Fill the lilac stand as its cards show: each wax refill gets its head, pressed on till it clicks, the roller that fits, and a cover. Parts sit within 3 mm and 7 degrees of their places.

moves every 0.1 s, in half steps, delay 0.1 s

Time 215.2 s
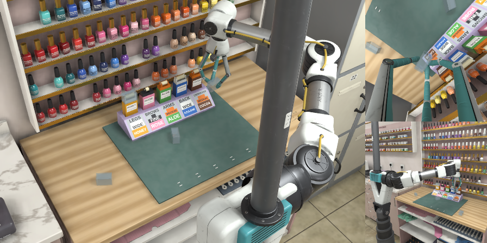C542 R532753586497600502432496574018t500475699i505509696m493508696e599680521

R373460539500524498500m497483498
R391474543500520500500
R424486538502512500500
R455496529
R480500516502502500500m496484498
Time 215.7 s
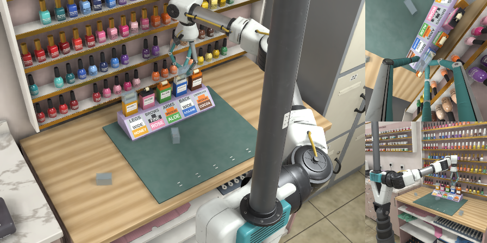C542 R508747594498600502444498583018t500475699i505509696m493508696e568680522

R493498505
Ri506484499m496485499
hold
hold
R500498496t500524492i506486499m495486498
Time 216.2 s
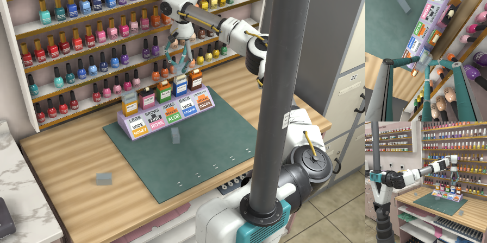C542 R506747596498600502445497583018t500475699i506509696m493508697e566680521

R500502496502498498500t500523493m495487499
R498506498504494498500t500522493i507487499m494488499
R498510498t500524493i506486499m495486499
R498512496502496498500
R498512496t500526492i505483499m497484498
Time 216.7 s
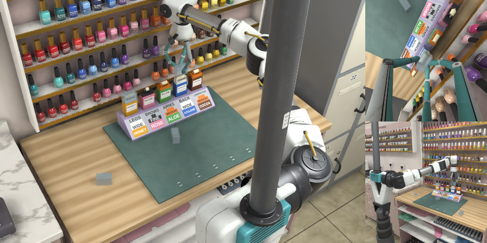C542 R506749597499600504443496582019t500475699i506509696m492509696e566681522

R498512496i505484499
R500512496
R500510496t500525492m496485498
R501510494t500524493i506486499m495486499
R501510494t500523493e494504499
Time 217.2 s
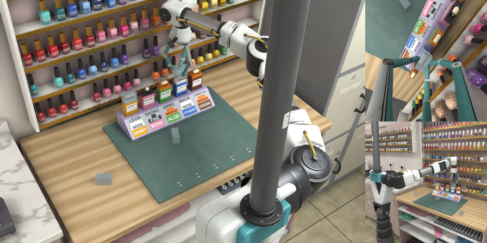C542 R506752597499600504442496582019t500475699i505509696m492509696e566683522

R501512494m495487499
R500512496
R500512496
R500512496
R500510496
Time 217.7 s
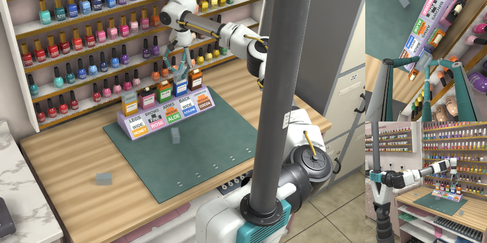C542 R506755596499600504442496582019t500475699i505509696m492509696e567683522

R500510496
R500512496
R500512496
R500508496
hold
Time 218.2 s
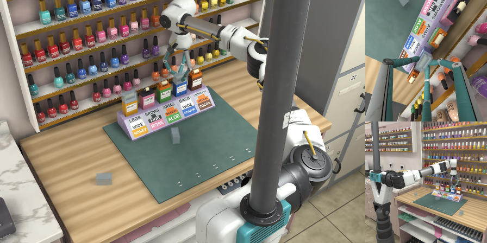C542 R506758597499600504442497582019t500475699i505509696m492509696e567684522

R500500496
hold
hold
Rt500512497i502495500m499495500
Rt500500501i499500500m500500501
Rt500499500i501500500m499500500
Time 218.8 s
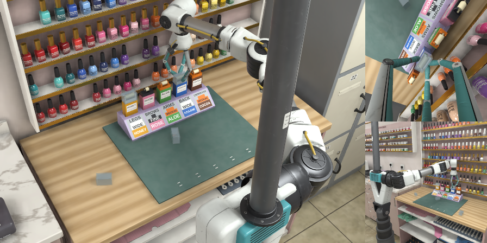C542 R506758597499600504442497582020t500474700i505510696m493510697e567685523

Rt500498500i502500500m498500500
Rt500498499i503500500m497500499
Rt500498499i504501500m496501500
Rt500492500i517506502m485505502
Ri518506502m484506502
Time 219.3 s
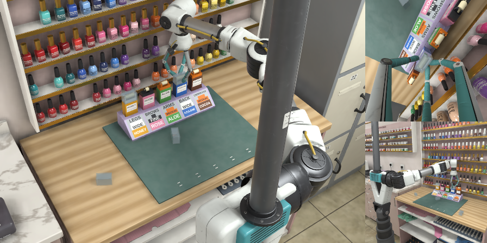C542 R506759597499600504442497582032t500468699i512512697m486512697e567685523

Rt500497500i514504502m487504502
Rt500502500i507501501
R500488496t500503500i503500501
R501476494i502500501m499500500
R501454494
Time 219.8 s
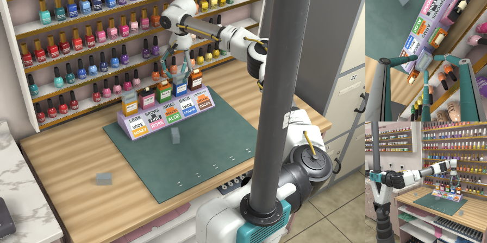C542 R506757597499600504442496582051t500467699i527516699m473516699e567684522

R501434494
R515430490500506500500m499500500
R538442482500518500500e542468500
R575464472500534500500
R613488462498550502500
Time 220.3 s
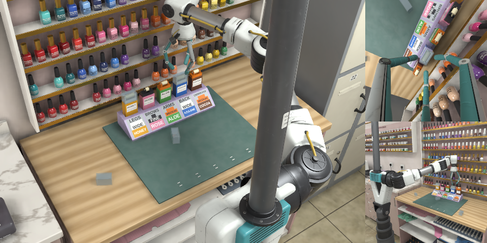C542 R512746595500600504450496586052t500467699i528516700m472516699e574678522

R638508454498562504500
R650524450498570504500e668508486
R652534448498572502500
R650538448496572502500
R648544447496570502500
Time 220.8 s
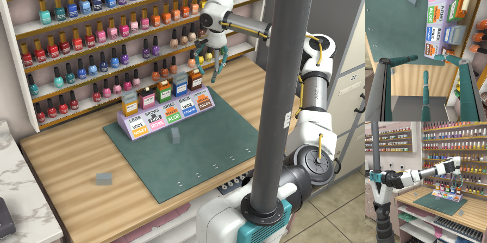C542 R543751585500600504497496600052t500467699i528516700m472516699e610679519

R648548449496570502500
R646552449496570502500
R646556449496570502500
R644560451498568500500
R642564451498568500500
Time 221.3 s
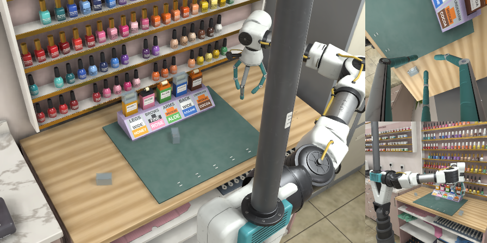C542 R575763576499600502547499588052t500467699i528516700m472516699e639691506

R632568454498562500500
R617568460498556500500
R590564469498542500500
R558552480498528500500
R530534487
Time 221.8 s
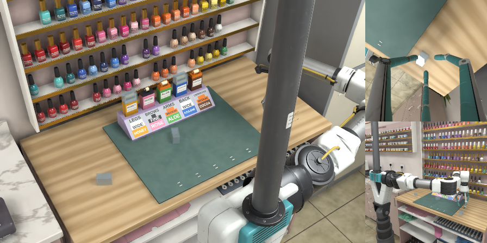C542 R598777568499600501576500565052t500467699i528516700m472516699e654700494

R511516493500506498500
hold
hold
R500498498500500500500
hold
